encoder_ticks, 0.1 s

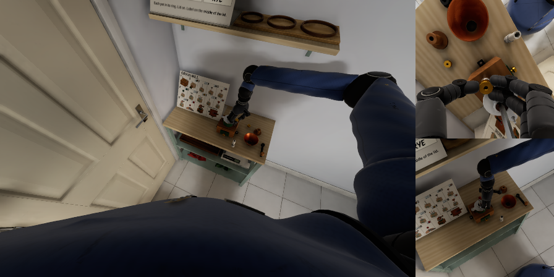R joints 77 29 -99 90 -74 -11 27, 774 -119 138, 0 1 -100, -55 84 1, 16, tips 0 -21 158, 15 18 159, -15 17 159. Torso joints 930. Base. Camera 127 4 930, 51 7 -86, 13 -99 0
2924,2380,925,3069,1204,1919,2350,16,0,-21,158,15,18,159,-15,17,159,930,0,0,2048

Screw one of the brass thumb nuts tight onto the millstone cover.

2937,2376,903,3065,1219,1934,2261,19,0,-23,158,15,20,159,-15,19,159,930,0,0,2048
